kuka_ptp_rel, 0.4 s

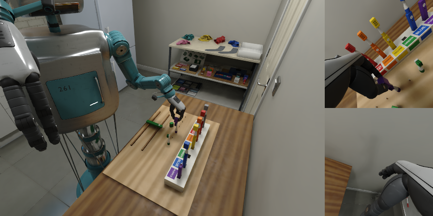R joints 105 12 -53 67 54 -107 42, 564 -100 554, 0 0 -100, 100 0 0, 96, tips 15 -12 123, 21 106 124, 4 106 125. L joints -19 21 25 132 17 -81 21, 317 424 119, 0 0 -100, -89 -45 0, 6, tips 15 -31 124, 16 -61 126, 7 -45 62. Torso joints 443. Base. Camera 840 -67 732, -64 47 -61, 58 82 3

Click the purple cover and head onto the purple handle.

L: PTP_REL {A1 0.35, A2 0.02, A3 -0.11, A4 -0.47, A5 -0.23, A6 -0.47, A7 0.37}
L: GRIP(0.0)
